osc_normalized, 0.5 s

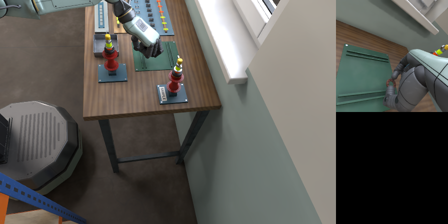R 688 -22 823, 3 -4 -100, 78 -62 5, 10, tips 23 34 129, 24 75 131, 8 52 80, -14 51 70. Base. Camera 529 -667 1467, 23 48 -85, 96 -24 13

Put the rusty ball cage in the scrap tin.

[-0.588, 0.338, 0.080, -0.077, -0.009, -0.202, 1.00, 0.000, 0.000, 0.000, 0.000, 0.000, 0.000, 0.000, 0.006, -0.012, 0.000, 0.008, -0.018, 0.000, 0.000, 0.000]
